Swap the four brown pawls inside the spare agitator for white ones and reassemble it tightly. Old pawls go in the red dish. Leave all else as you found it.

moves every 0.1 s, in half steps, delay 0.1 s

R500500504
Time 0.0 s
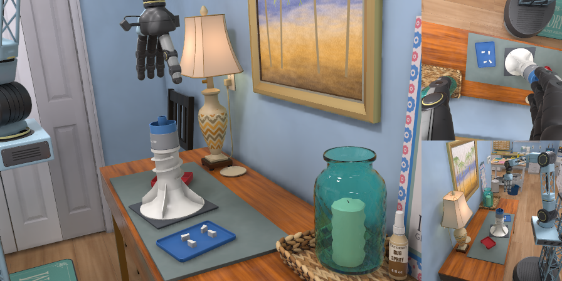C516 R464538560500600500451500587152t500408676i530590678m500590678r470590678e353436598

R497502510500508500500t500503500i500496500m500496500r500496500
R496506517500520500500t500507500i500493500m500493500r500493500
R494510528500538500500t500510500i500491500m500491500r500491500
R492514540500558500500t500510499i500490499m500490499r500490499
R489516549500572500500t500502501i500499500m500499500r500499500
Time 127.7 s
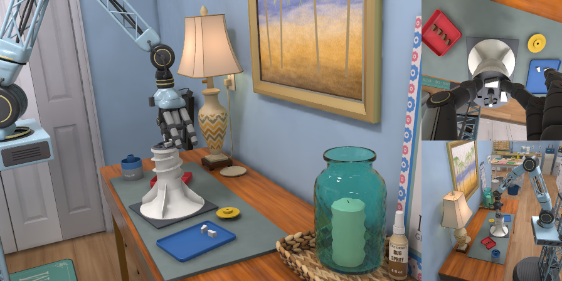C516 R458600622500600500555500416032t500471676i530609670m500526677r470612668e378445619

Ri500511491m500501501r500509492
Ri500507494r500509492
R499500503r500505496
R499492503i500505496r500505496
R499482503r500505496
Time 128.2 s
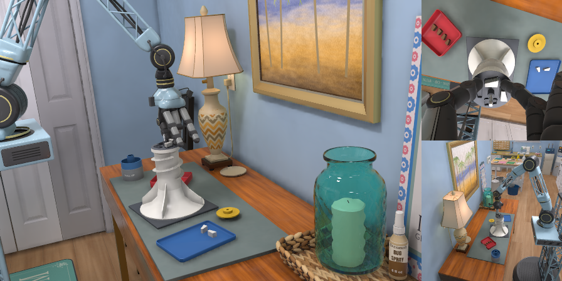C516 R458600622500600500555500416034t500471676i530620661m500527678r470621660e378445619

R501466497500504500500
R506456487500510500500t500499500m500501500
R518456463498520501500
R525468439498532501500
R537496419500546500500
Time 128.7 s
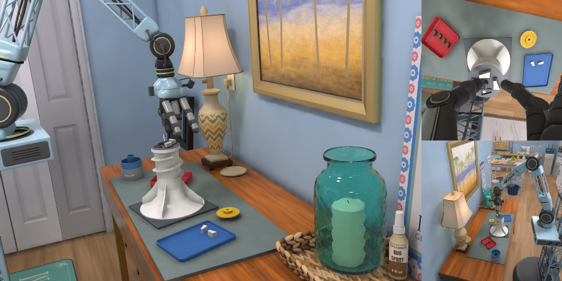C516 R461590617500600500546500411035t500470676i530625657m500528678r470625657e373442617

R542526409500554500500
R540558411498560501500
R537580419498560501500
R534594427497560499500
R530600428499560498500
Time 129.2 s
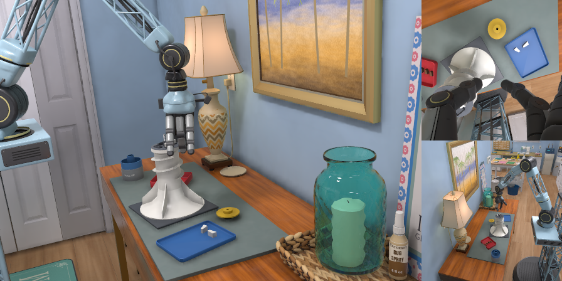C516 R471602594499600501496501400035t500470676i530625657m500528678r470625657e386449614

R529604431499560496500e609578460
R529606431497558497500e607584454
R530606433497550499500
R529606437499538498500
R522598451499524498500
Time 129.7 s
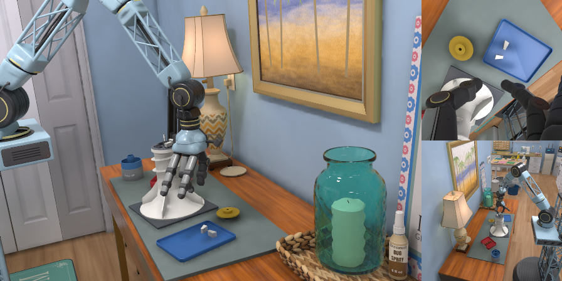C516 R478626576499600500451500413035t500470676i530625657m500528678r470625657e409466610

R516586464499512498500
R508564482
R502542495
R499520503
hold
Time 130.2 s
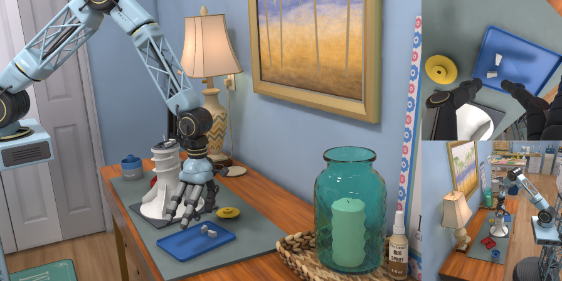C516 R482646567499600501441500419035t500470676i530625657m500528678r470625657e422480603

hold
hold
hold
hold
R497510503
R497520503
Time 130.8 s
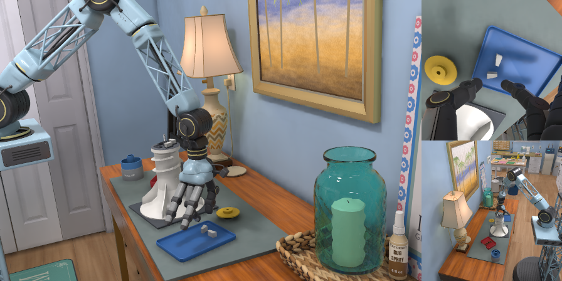C516 R483646567500600500442500419035t500470676i530625657m500528678r470625657e422480603

R497536503
R497546503
R497546503
R499536503t500501500m500498500
R499522503t500504500m500494500
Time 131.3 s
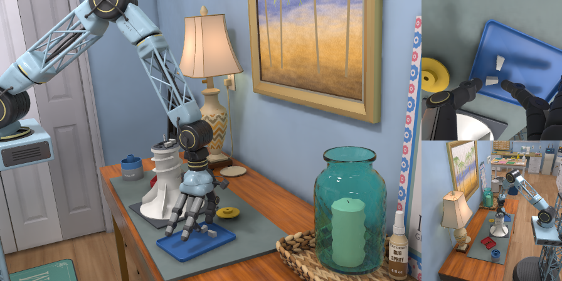C516 R482656568499600501441500419035t500470676i530625657m500528678r470625657e426486601

R499512503
Rt500504500m500494500
Rt500504500m500495500
Rt500504500
R499504503t500504500
Rt500502499i500499501m500495498r500499501
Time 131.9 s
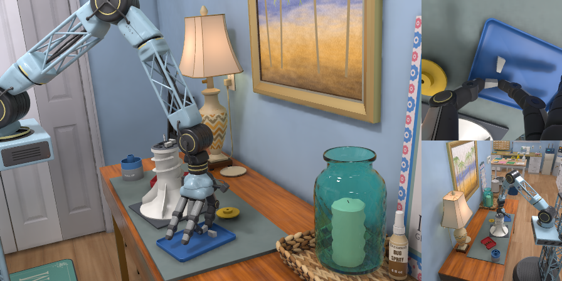C516 R482658568500600500442500419023t500475676i530625657m500521678r470625657e428488601

Rt500506498i500496504m500488496r500495504
Rt500510496i500493506m500482493r500493506
R499494503i500491507m500482493r500493506
R497480503t500511496i500490507r500492506
R496456506498496501500t500510497i500494505r500492506
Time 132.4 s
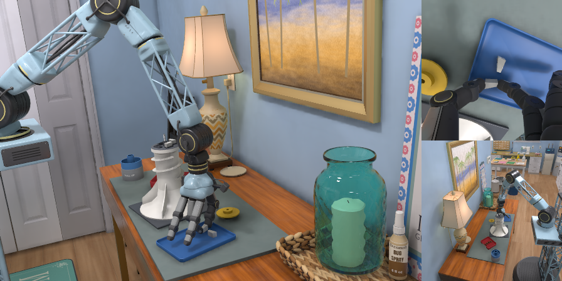C516 R482657568500600501442500419020t500476675i530614666m500520678r470618663e427488601

R492436512498488501500i500498501r500492506
R485414523500472500500r500492505e464454480
R474400534500456500500i500499501r500492505e449440475
R466392545500440500500i500495503
R460390557500426500500r500494503
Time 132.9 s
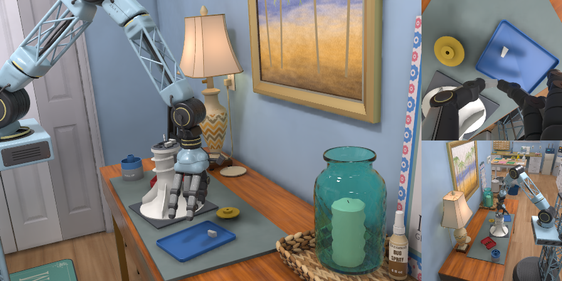C516 R478636573501600500463500407020t500476675i530608670m500520678r470605671e416473604

R456388564501420502500i500497501
R454388563499418503500i500497501r500496502
R455388565499422503500i500496502r500496502
R456390564501428502500i500494503r500496502
R453396568501444504500
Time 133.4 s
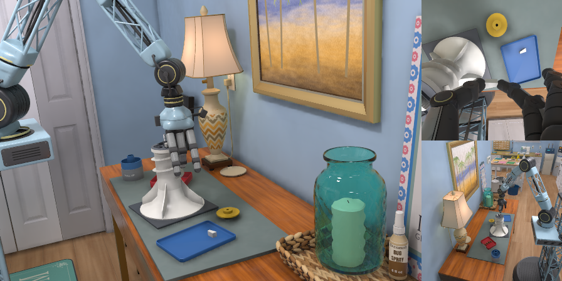C516 R467607588501600499533499405020t500476675i530601674m500519678r470599675e390451606

R449410572501460504500
R444436582501478502500i500497501r500498501
R440464588
R443496580501498502500
R455518565
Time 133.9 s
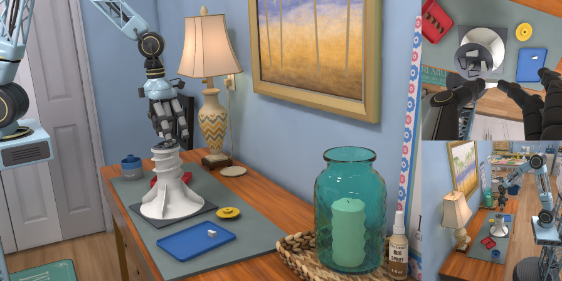C516 R452589608501600500556499417020t500476675i530595676m500519678r470596676e366440611

R473528541
R486526520
R495516508
hold
hold
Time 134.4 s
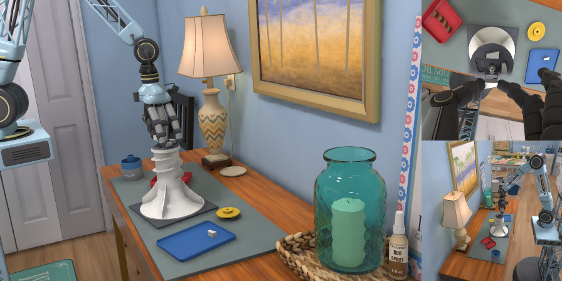C516 R447594615500600500556500417020t500476675i530595676m500519678r470595676e366439613

hold
hold
R499506503
R498510501e528512478
R498518501
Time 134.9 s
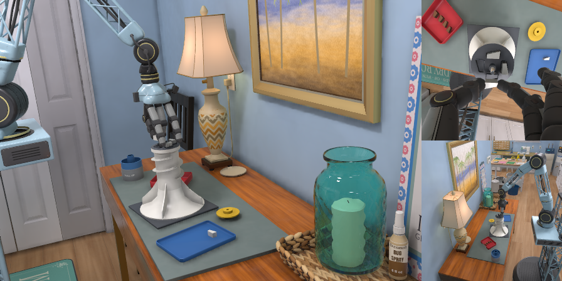C516 R447594615500600500556500417020t500476675i530595676m500519678r470595676e366439613

R499522503
R498524505498498501500
R498520505
R499514503
R499508503
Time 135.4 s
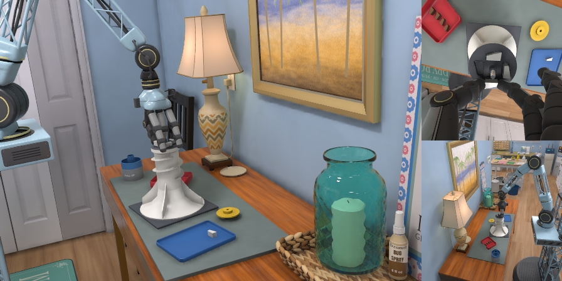C516 R447599615500600500556500417020t500476675i530595676m500519678r470595676e370441613

R499506503
hold
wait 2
Rt500505498m500491497
R499504503t500499500m500499500
Rm500501500
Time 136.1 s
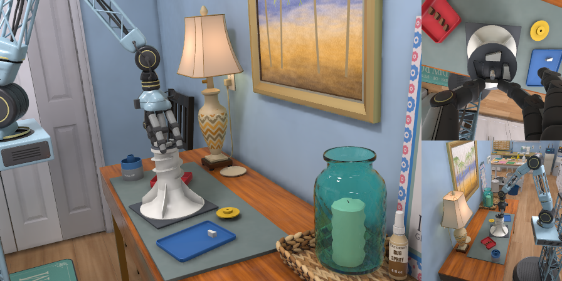C516 R447600615500600500556500417020t500476675i530595676m500520678r470595676e370441613

hold
Rt500499500m500501500
hold
Rt500495500m500504500
hold
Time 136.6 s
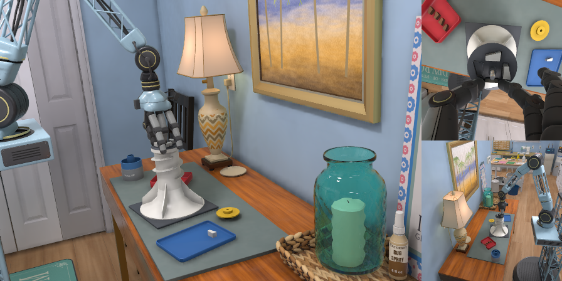C516 R447600615500600500556500417025t500474675i530595676m500522678r470595676e371441613

Rt500497500i500504498m500504500r500504498
Ri500515492m500503500r500516491
Ri500517491r500517490
Ri500515491r500515490
Ri500509494
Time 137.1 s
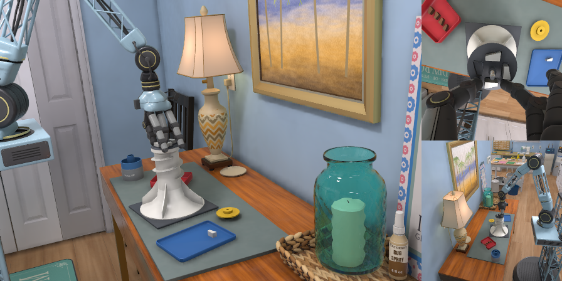C516 R447600615500600500556500417033t500470675i530610668m500527678r470610668e371441613

Ri500508494r500508494
R500498504i500508494r500508494
R500488504i500507494r500507494
R500474500i500505496r500505496
R502460495i500502498
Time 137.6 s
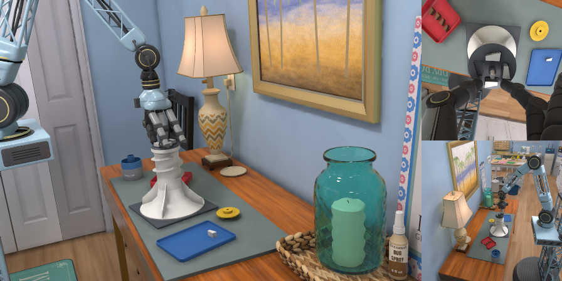C516 R447599615500600500556500417034t500470675i530622659m500527678r470621660e370441613

R512456482t500499500i500504496m500501500
R529460465
R547476443i500504496
R558496424500498500500r500500499
R562520416i500505496
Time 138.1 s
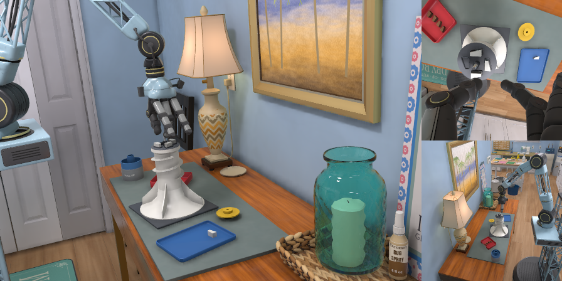C516 R454589605500600500557500418035t500470676i530621660m500528678r470624657e366440610

R559544419500498500500r500501499
R555564427500498500500i500503498
R552580435498496501500
R548590436e608570436
R547596439499498498500
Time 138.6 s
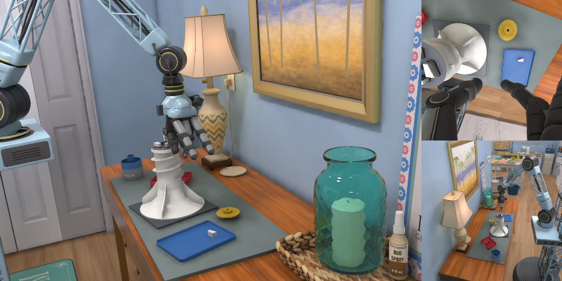C516 R470603584499600500559501419035t500470676i530625657m500528678r470625656e385448603

R546596437499498496500
R547594439
R545596439499498498500
R544596442499498498500
R539594451499498498500
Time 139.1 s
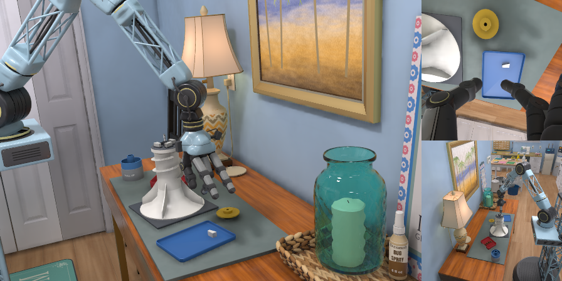C516 R482628567499600501560501420035t500470676i530624658m500528678r470625657e407466591

R529586463499498496500
R517570478499498496500
R508550493
R503530501
hold
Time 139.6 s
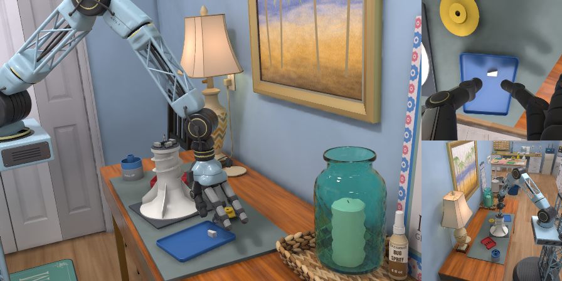C516 R488646559500600501562501421035t500470676i530624658m500528678r470625657e419481584

hold
hold
hold
R499510503
R499522503
R499538503
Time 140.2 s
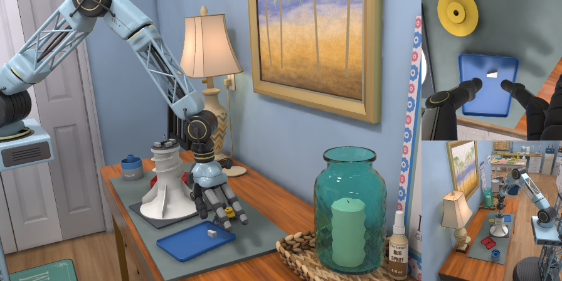C516 R488647559500600500561500421035t500470676i530624658m500528678r470625657e420482583

R501546502
R498544501
R498536501t500501500i500501499m500498500
R499522503t500504500m500495500
R497512503m500495500
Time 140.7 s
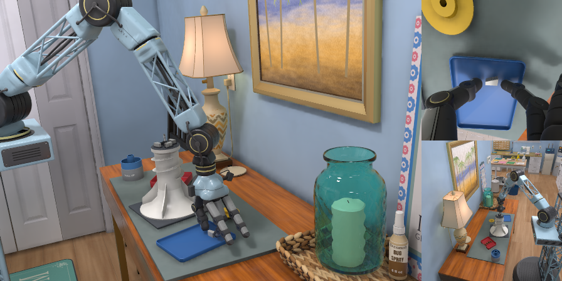C516 R488657559500600500561500421035t500470676i530624658m500528678r470625657e425489582

Rt500504500m500495500
R499506503t500504500m500495500
Rt500504500m500495500
Rm500497500
Rt500499500m500499500
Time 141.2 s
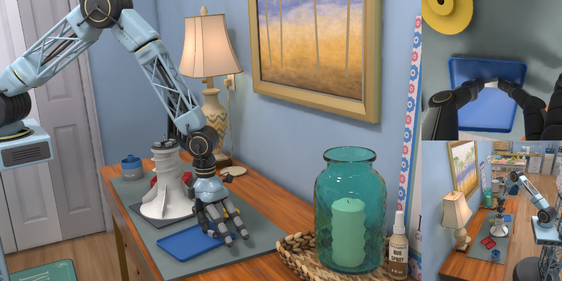C516 R488658559500600500561500421024t500474676i530623659m500521678r470625657e425490582

R499506503t500504499i500500499m500493498r500498502
R499504503t500508497i500497503m500487495r500493506
R499496503t500511496i500493506m500483493r500493506
R499482503i500492506m500485494r500492506
R496460506498498501500t500511497i500492506r500492506
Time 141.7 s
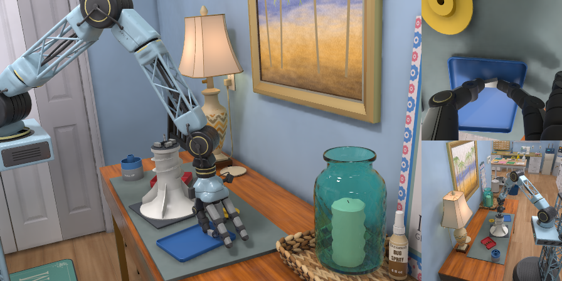C516 R488657559500600501561500421020t500475675i530618663m500519677r470619662e425490582

R492440514498494501500i500493505r500492506e480480476
R484424530500486500500i500493504m500485494r500492505e469464480
R474412542500478500500i500494504r500492505e461454487
R463408559500470500500i500495503r500492505
R457408572501462502500i500494503r500492505
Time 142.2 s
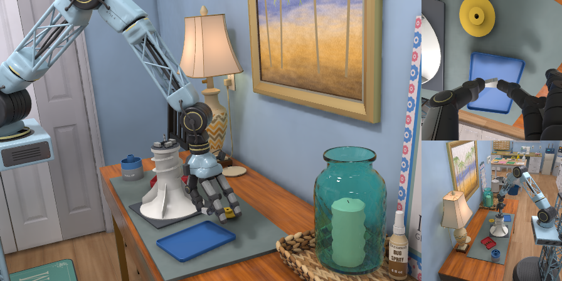C516 R484639565501600500570500429020t500476675i530606671m500519677r470606670e416476585

R454410580501460502500i500497502r500492504
R453410583499458503500i500496502
R453410583499458503500
R453408583501458502500i500498501r500496501
R452408581501458502500i500498501r500497501
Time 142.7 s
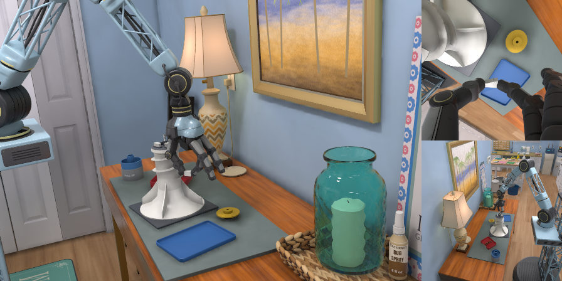C516 R472614586501600500591499460020t500476675i530600674m500519677r470597675e397457594

R452410581501458502500
R453410583501458502500
R454410585501458504500
R451408584501456504500
R453412583501456502500
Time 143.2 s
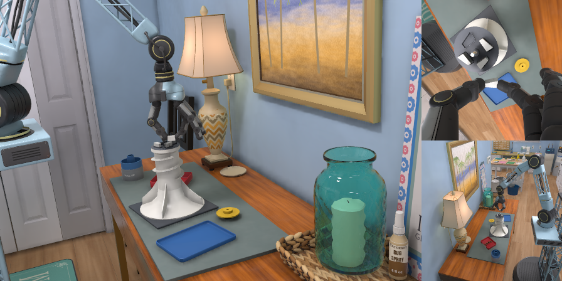C516 R460590606501600500600499497020t500476675i530599675m500519677r470595676e374443602

R457426577501458502500
R461446571501458502500
R472492554501458504500
R480536538501460504500
R492572518501464502500e566522470
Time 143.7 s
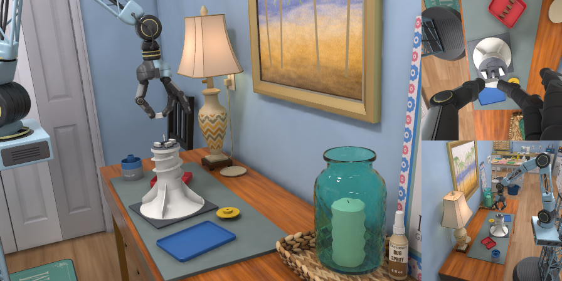C516 R449578623501600500593500536020t500476675i530599675m500519677r470594676e357437607

R499584509500468500500
R499572503500476500500
R498548505500486500500
R496522506500494500500
hold
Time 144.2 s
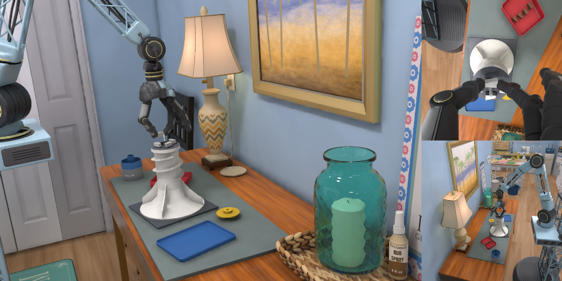C516 R449594624500600500583500555020t500476675i530599675m500519677r470594676e369441605

hold
R501502502
hold
hold
hold
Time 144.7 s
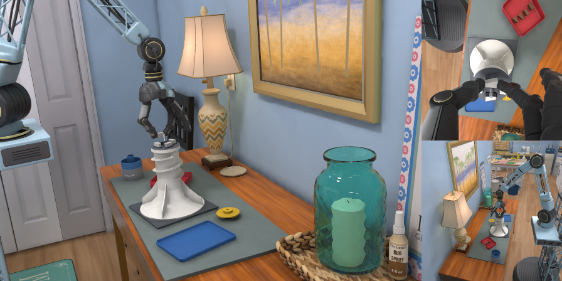C516 R449594624500600500583500555020t500476675i530599675m500519677r470594676e370441604

R500502504
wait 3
R501506502
R501510502
R501518502500502500500
R501522502500504500500
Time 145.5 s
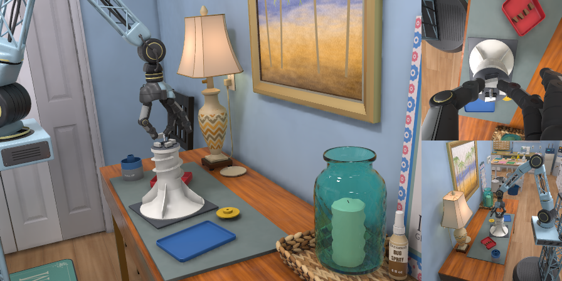C516 R449595624500600500583500555020t500476675i530599675m500519677r470594676e371441604

R501524502
R499522503
R499516503
R499510503
hold
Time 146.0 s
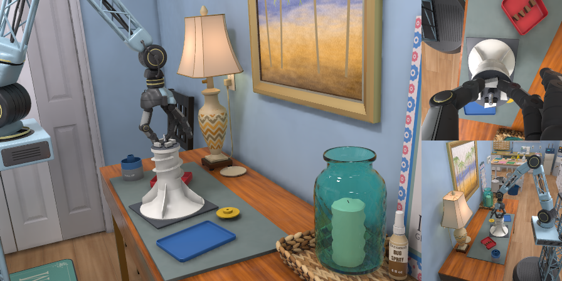C516 R449600624500600500584500554020t500476675i530599675m500519677r470594676e375443604

hold
hold
Rt500508497m500489496
Rt500503499m500496499
R500504504t500499500m500501500
hold
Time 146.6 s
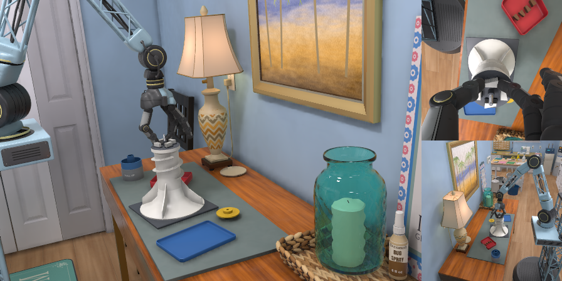C516 R449600624500600500584500554021t500475675i530599675m500520678r470594676e375443604

Rt500499500
Rt500499500m500500499
Rt500497500m500502500
Rt500495500m500504500
Rm500503500
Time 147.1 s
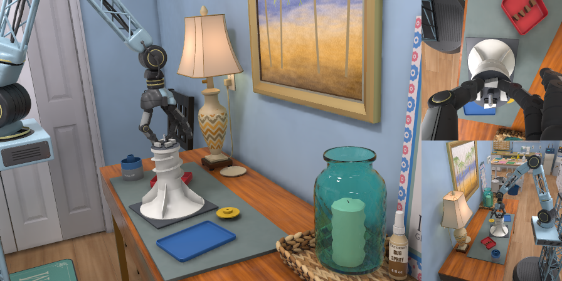C516 R449600624500600500584500554026t500473675i530599675m500522677r470594676e375443604

Rt500498500
Ri500510494m500502500r500511494
Rt500501500i500515491m500503500r500520489
Ri500516490m500503501
Ri500514490r500514491
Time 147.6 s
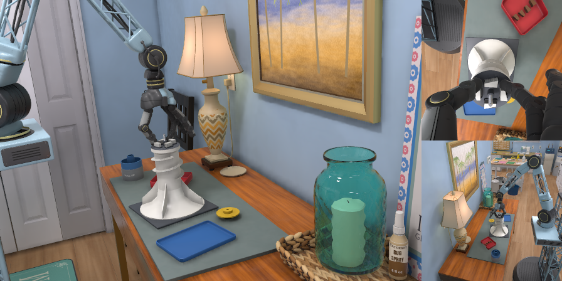C516 R449600624500600500584500554033t500470675i530610669m500526677r470609669e375443604

Ri500511491r500512491
R499494503
R499482503
R500460500i500502498
R501442497i500502499r500502499
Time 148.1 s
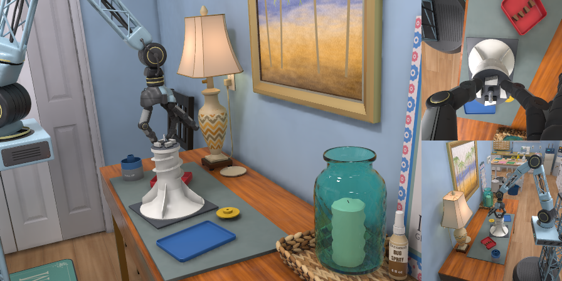C516 R449598624500600500584500554034t500471675i530623659m500527678r470623659e374443604

R504432494
R506434493r500501499
R507450495
R504468494i500502498r500502498
R503486497i500502498
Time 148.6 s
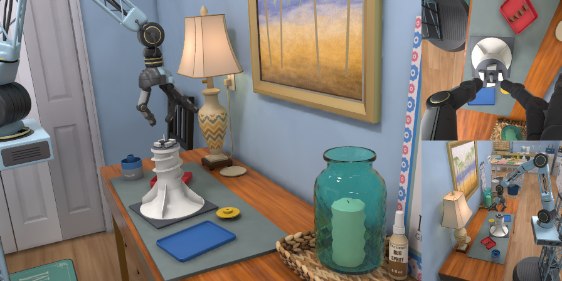C516 R451582622500600500584500554034t500471675i530623659m500527678r470623659e362438605

hold
R500502504
Ri500503497
hold
hold
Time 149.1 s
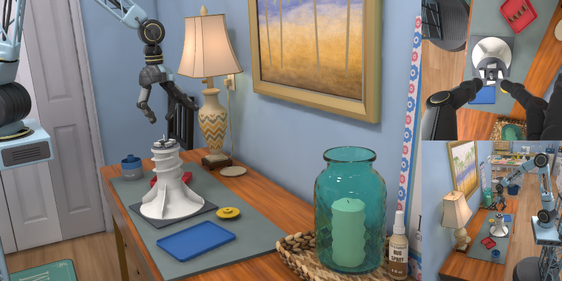C516 R451580621500600500584500554034t500471675i530623659m500527678r470623659e361438605

R499492503
R503480501
R511468496499502498500
R525468488500506500500t500498501m500502500
R547484477500510500500t500494501m500506500
R562512467500514500500t500491501m500509500
